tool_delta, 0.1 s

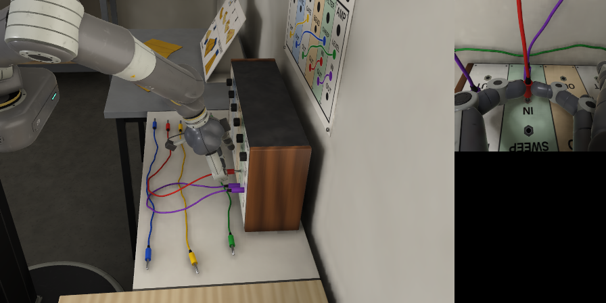R 11 737 984, 37 92 10, -11 -7 99, 6, tips 0 -18 159, 30 102 173, 0 11 161, -30 95 176. Camera 835, 2 57 82, 100 -3 0

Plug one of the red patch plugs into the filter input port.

R497500501500499500494t500512492i500499500m500482488r500501500
